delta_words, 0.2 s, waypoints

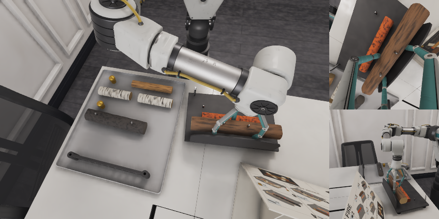R 207 602 243, 0 100 -2, -14 -2 -99, 101, tips 0 -19 202, 65 40 199, -65 39 200. Base. Camera 694, -6 89 46, 100 7 0

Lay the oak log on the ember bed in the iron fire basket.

R down 9 away 1 tipaway 0 close 15t500527491i493480501m506480501 B500500500
